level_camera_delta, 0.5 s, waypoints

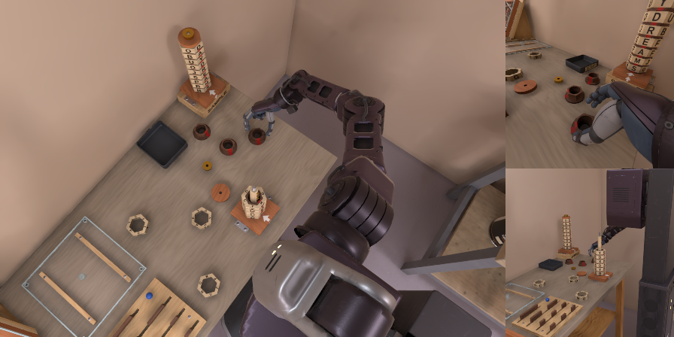R 15 1030 471, -17 82 -55, -95 0 30, 53, tips 13 6 105, 20 72 105, 6 73 105, -8 34 56, -18 33 50. Base. Camera 1083, 0 95 32, 100 0 0

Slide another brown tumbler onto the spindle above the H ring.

R499531501500499500492t500504500i500495500m500495500r500500500l500499499 B500500500
